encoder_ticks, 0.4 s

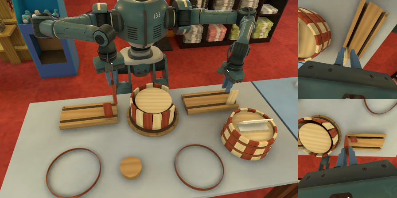R joints 113 44 -97 101 -72 95 43, 447 -187 267, 0 1 -100, 24 -97 -1, 10. L joints 108 65 -109 102 -83 86 -47, 449 347 162, 1 -1 -100, -99 -15 -1, 19. Torso joints 392. Base. Camera 1133 -154 830, -70 13 -70, 17 99 1
3338,2544,943,3197,1233,3133,2540,10,3282,2793,808,3209,1103,3025,1518,19,392,0,0,2048

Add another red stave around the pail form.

3295,2333,994,3093,1230,3123,2069,0,3289,2886,804,3178,1083,3047,1302,19,392,0,0,2048
